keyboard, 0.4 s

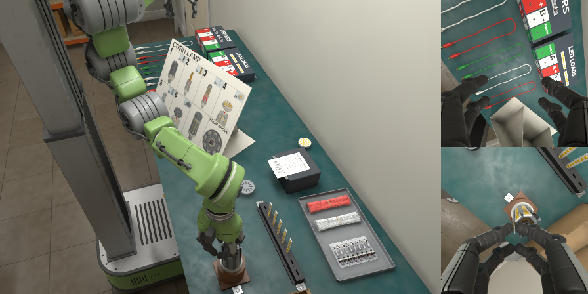R -6 717 370, 0 100 0, 89 0 -45, 1, tips 18 -8 146, 18 9 146, -18 7 146, -18 -7 146. L -165 617 1378, 9 99 -4, 99 -10 -8, 80, tips 18 48 147, 18 -48 147, -18 -48 147, -18 48 147. Base. Camera 1656, -1 72 69, 100 1 0

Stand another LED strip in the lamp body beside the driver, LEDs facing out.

R> z12 thumb 0 -5 0 index 0 6 0 middle 0 7 0 ring 0 -7 0
